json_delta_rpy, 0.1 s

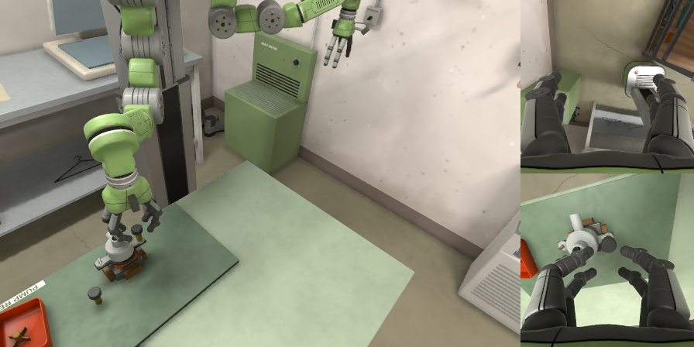R 320 -499 144, 0 0 -100, 38 92 0, 37, tips 19 -27 147, 18 27 147, -18 25 146, -18 -25 146. L 418 474 287, 0 0 -100, 0 -100 0, 126, tips 18 74 147, 18 -74 147, -18 -74 147, -18 74 147. Base. Camera 775 -781 745, -35 67 -65, 85 52 8

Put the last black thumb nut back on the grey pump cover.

{"right": {"position": {"x": 1.8, "y": -14.2, "z": 1.4}, "middle": {"middle_x": 0.0, "middle_y": 1.4, "middle_z": 0.1}}}
